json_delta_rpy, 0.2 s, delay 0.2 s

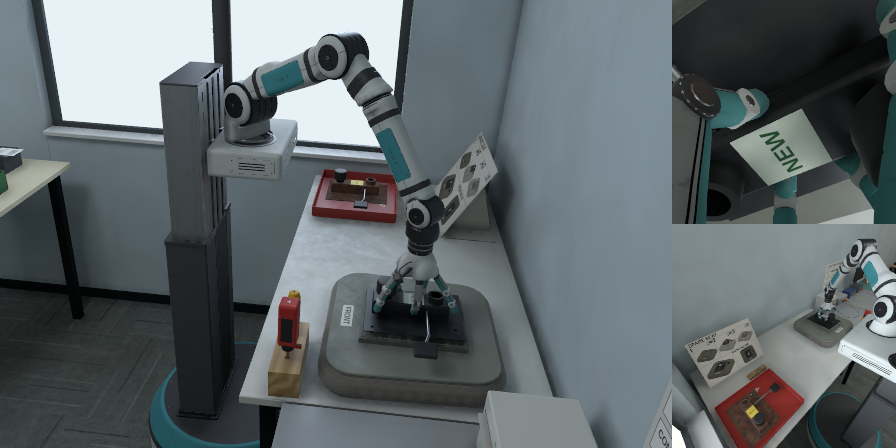R 533 -332 131, 0 1 -100, -10 100 1, 58, tips 0 -30 146, 89 -31 145, 25 36 146, -21 31 146, -98 -31 141. Base. Camera 393 -1548 948, -4 89 -45, 100 8 5

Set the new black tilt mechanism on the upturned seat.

{"arm": {"position": {"x": -0.2, "y": 0.9, "z": -2.8}, "rotation": {"roll": -0.1, "pitch": 0.1, "yaw": 0.2}, "grip": 0.27}}
